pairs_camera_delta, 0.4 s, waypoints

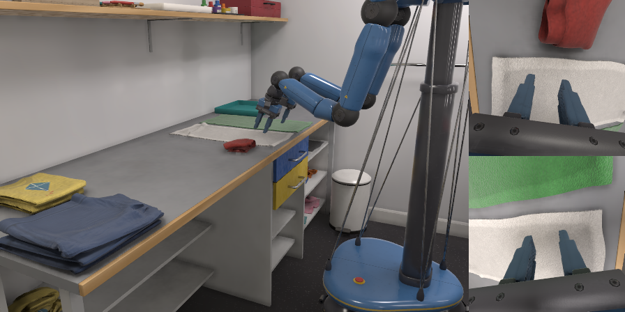R 213 -180 1943, -31 85 43, 83 46 -31, 36. L 116 -122 1760, -31 85 43, -83 -46 30, 36. Base. Camera 1273, -2 -96 -29

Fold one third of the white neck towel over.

R: position x=+51 y=+60 z=-9 rotation rx=-8.1 ry=+4.7 rz=-14.9 | L: position x=+51 y=+59 z=-9 rotation rx=-8.4 ry=+4.8 rz=-15.5 | base forward=+0 left=+0 turn_left=+0.0
